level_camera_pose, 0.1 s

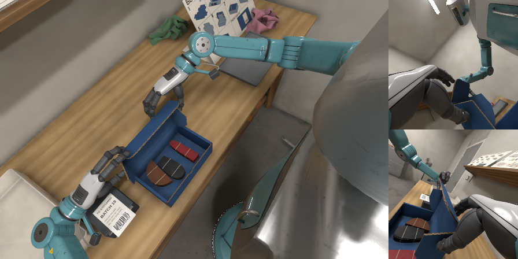R -134 570 393, -20 91 -36, -83 -35 -43, 79, tips 15 -1 124, 21 93 125, 4 93 126. L -234 547 216, 53 40 75, -33 91 -25, 79, tips 15 0 124, 21 -93 126, 4 -93 125. Base. Camera 1628, -7 87 49, 100 8 0
R466642348480591464417465457079t500500500i500500500m500500500 L442637304553540575467591475079t500500500i500500500m500500500 B500500500

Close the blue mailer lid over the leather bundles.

R465643347479591465419464453077t500501500 L444637308562542567462590479078t500499500
